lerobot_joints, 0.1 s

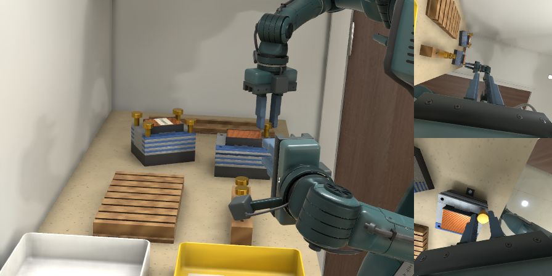R joints 63 85 -80 137 76 -79 122, 290 -310 101, 1 1 -100, -93 -36 -1, 24. L joints 7 40 3 100 128 -81 17, 410 212 219, 9 -100 1, 1 1 100, 17. Torso joints 428. Base. Camera 646 1118 553, -15 -94 -32, -99 14 5
{"right_j1.pos": 62.8, "right_j2.pos": 84.8, "right_j3.pos": -79.7, "right_j4.pos": 136.6, "right_j5.pos": 76.1, "right_j6.pos": -79.3, "right_j7.pos": 121.5, "right_grip.pos": 21, "left_j1.pos": 6.8, "left_j2.pos": 39.5, "left_j3.pos": 3.0, "left_j4.pos": 99.8, "left_j5.pos": 128.3, "left_j6.pos": -80.8, "left_j7.pos": 17.1, "left_grip.pos": 15, "t1.pos": 428.0, "forward.pos": 0.0, "left.pos": 0.0, "turn_left.pos": 0.0}

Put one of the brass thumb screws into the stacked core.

{"right_j1.pos": 61.1, "right_j2.pos": 85.1, "right_j3.pos": -78.3, "right_j4.pos": 137.0, "right_j5.pos": 75.6, "right_j6.pos": -78.9, "right_j7.pos": 152.2, "right_grip.pos": 13, "left_j1.pos": 6.8, "left_j2.pos": 39.5, "left_j3.pos": 3.0, "left_j4.pos": 99.8, "left_j5.pos": 128.3, "left_j6.pos": -80.7, "left_j7.pos": 17.1, "left_grip.pos": 15, "t1.pos": 427.9, "forward.pos": 0.1, "left.pos": 0.0, "turn_left.pos": 0.0}
